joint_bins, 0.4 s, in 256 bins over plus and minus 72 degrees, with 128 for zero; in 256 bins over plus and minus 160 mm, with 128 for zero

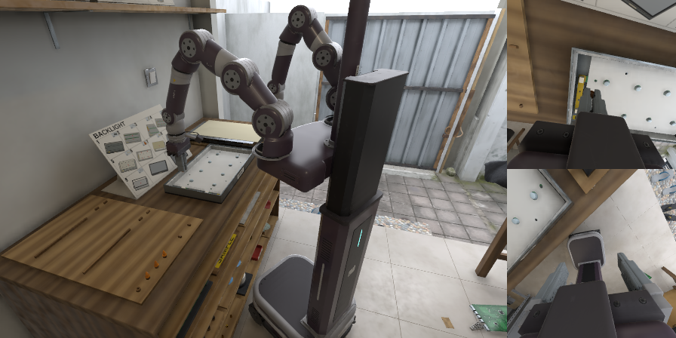R joints -17 28 1 136 0 15 18, 335 -103 152, 0 0 -100, 0 -100 0, 94. L joints 23 42 7 107 0 25 7, 422 343 106, 0 -1 -100, 50 -86 0, 7. Torso joints 765. Base. Camera -484 744 637, 66 -57 -50, -66 -75 -1

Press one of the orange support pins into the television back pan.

128 128 128 128 128 128 128 255 112 139 125 112 128 136 144 0 128 128 128 128
